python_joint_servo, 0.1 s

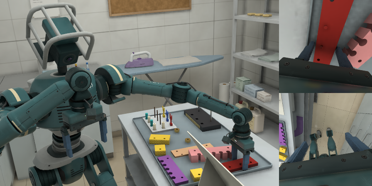R joints 97 34 -65 106 -76 115 -103, 396 -128 1143, 0 0 -100, 0 -100 0, 110. L joints 74 48 -78 48 82 -83 -115, 562 471 873, 0 0 -100, -91 41 0, 64. Torso joints 405. Base. Camera 1103 -498 1573, -72 60 -33, 66 75 -6
right.servo_j([1.684, 0.588, -1.142, 1.850, -1.324, 2.011, -1.803])
right.gripper.move(0.110)
left.servo_j([1.288, 0.835, -1.360, 0.830, 1.429, -1.442, -2.010])
left.gripper.move(0.064)
torso.move(0.405)
base.move(0.000, 0.000, 0.000)

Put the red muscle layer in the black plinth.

left.servo_j([1.281, 0.831, -1.360, 0.820, 1.426, -1.434, -2.015])
